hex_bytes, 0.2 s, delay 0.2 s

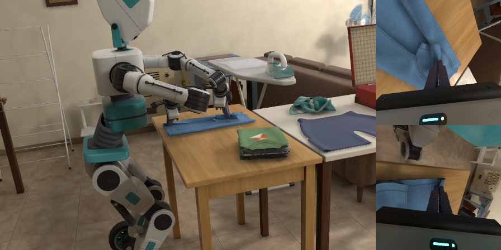R -144 558 1767, -16 74 65, -18 -67 72, 4. L 148 546 1781, 18 82 54, 26 -57 78, 3. Base. Camera 582, -3 31 95, 100 9 0

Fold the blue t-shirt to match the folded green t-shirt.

800834801800800800C5780182D808800800800BF9800800800
